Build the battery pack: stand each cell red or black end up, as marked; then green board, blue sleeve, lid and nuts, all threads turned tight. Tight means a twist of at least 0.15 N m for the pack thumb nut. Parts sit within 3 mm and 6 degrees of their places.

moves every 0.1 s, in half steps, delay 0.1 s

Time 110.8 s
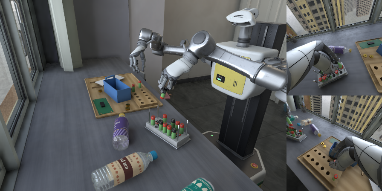C526 R495595523519594472422497438022t515532634i526569635m506570636r489543571e532585631 L524587432483595525578497562010t516462634i526437635m507436636r489454560e619562379

R504550531529496520500 L516550471470496478500
R502554529527496520500 L513560476475496483500
R501560525523496517500 L507568483482498488500e485520505
R503558517516498511500 L506566491491500494500m499507497e489524504
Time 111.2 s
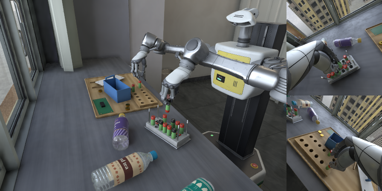C526 R494607530505600492424499435022t515532634i526569635m506570636r489543571e534584633 L527598425497600505576499565009t516462634i526437635m507436636r489454560e616562381

R503546507 L505548497496500497500
R504528501502500500500 L504530499
hold
hold
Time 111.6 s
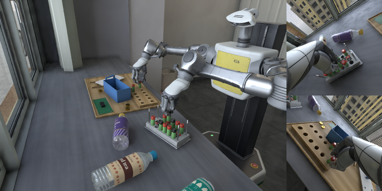C526 R494617533500600500425500434022t515532634i526569635m506570636r489543571e535587634 L528609424500600500576500565009t516462634i526437635m506437635r489454560e615566380

hold
L502500500498500502500
L504502501494500501500
L504506501
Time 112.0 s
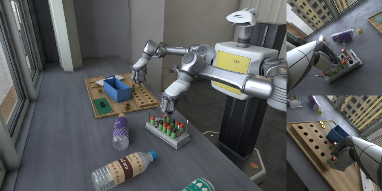C526 R494617533500600500425500434022t515532634i526569635m506570636r489543571e535588634 L528610424500600499576501565009t516462634i526437635m506437635r489454560e615566380

L502508500
L502512500
L502514500
L502516500
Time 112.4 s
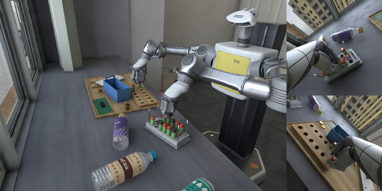C526 R494617533500600500425500434022t515532634i526569635m506570636r489543571e535588634 L528612424500600497576502565009t516462634i526437635m506437635r489454560e614567381

L502518498
L504516499
L504512501
L502506500
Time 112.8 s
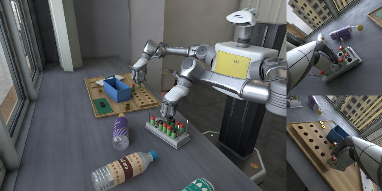C526 R494617533500600500425500434022t515532634i526569635m506570636r489543571e535588634 L528616424500600497576502565009t516462634i526437635m506437635r489454560e614570380

hold
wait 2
Rt500503500i500497500m500496499 Lt501494498i499503499m500503498
Rt501504500i500496500m500494499 Lt500499500i500501500m500501500
Rt501504500i500496500m500495500 Lt500501500i500499500m500499500
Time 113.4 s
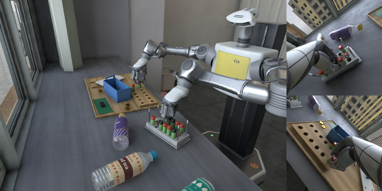C526 R494617533500600500425500434020t516532634i526568635m506569635r489543571e535588634 L528617424500600497576502565009t516463634i526437635m506437635r489454560e614571380

Rt501504500i500495500m500496500 Li500499500
Rt500501500i500496500m500496500 Lt500501500i500499500m500499500
Rt500499500i499495500m500501500 Li500499500m500499500
Rt500503499i499499499m500499499 Lt499505500i500495500m500494500r500500501
